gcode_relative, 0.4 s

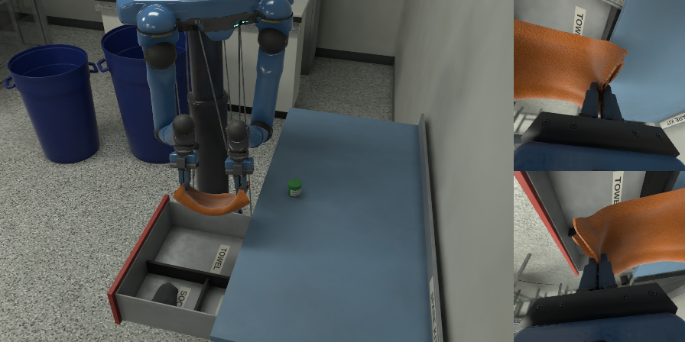R 377 -227 354, 38 -14 -92, 46 88 6, 8. L 471 -46 355, 35 -6 -94, 41 91 9, 12. Base. Camera 1655 -447 1458, -73 28 -63, 34 94 2

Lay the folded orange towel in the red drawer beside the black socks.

T1 G91 G1 X0.0 Y0.0 Z0.0 A0.0 B0.0 C0.0 S5.4
T2 G91 G1 X-0.3 Y-0.2 Z-0.5 A0.0 B0.0 C0.0 S7.0
M100 (base) 9.9 -15.0 -5.9
